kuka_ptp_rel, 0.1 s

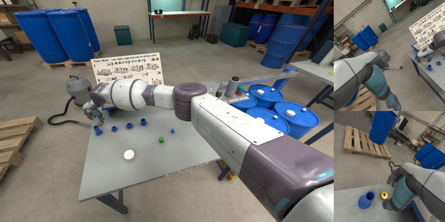R joints 103 1 -92 59 71 -42 11, 848 281 62, 2 3 -100, 62 78 3, 55, tips 21 20 153, 34 95 155, 9 96 154. L joints 60 79 -4 109 76 -86 20, 636 545 433, 1 0 -100, -100 -1 -1, 119, tips 21 14 152, 30 -130 154, 6 -130 154. Torso joints 430. Base. Head -14 44. Camera 219 -19 647, 70 -18 -69, -24 -97 0

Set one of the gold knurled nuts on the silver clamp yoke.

R: PTP_REL {A1 -0.06, A2 -0.11, A3 0.01, A4 -0.19, A5 0.03, A6 0.03, A7 -0.11}
R: GRIP(55.3)
L: PTP_REL {A1 -0.11, A2 0.03, A3 0.06, A4 -0.05, A5 0.03, A6 0.07, A7 -0.04}
